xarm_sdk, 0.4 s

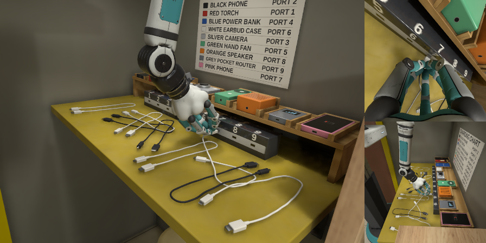R 527 -122 46, 66 -10 -74, -22 -97 -6, 8, tips 0 -12 146, 9 -3 145, 6 10 146, -7 10 147, -11 -4 146. Base. Camera 28 -582 300, 62 71 -34, 77 -64 5
arm.set_servo_cartesian([527.1, -121.7, 45.5, -175.2, -41.6, -15.9])
arm.set_gripper_position(43)
arm.move_thumb(0.0, -11.9, 146.2)
arm.move_index(9.1, -2.6, 145.1)
arm.move_middle(6.1, 9.9, 146.4)
arm.move_ring(-7.1, 10.3, 146.7)
arm.move_little(-11.0, -4.3, 145.9)
base.move(0.0, 0.0, 0.0)

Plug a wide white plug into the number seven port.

arm.set_servo_cartesian([529.4, -121.2, 45.8, -175.1, -42.0, -15.8])
arm.set_gripper_position(0)
arm.move_thumb(0.0, -8.2, 145.2)
arm.move_index(7.4, -1.5, 144.2)
arm.move_middle(2.4, 5.8, 143.5)
arm.move_ring(-5.1, 6.2, 144.6)
arm.move_little(-8.1, -2.6, 144.4)
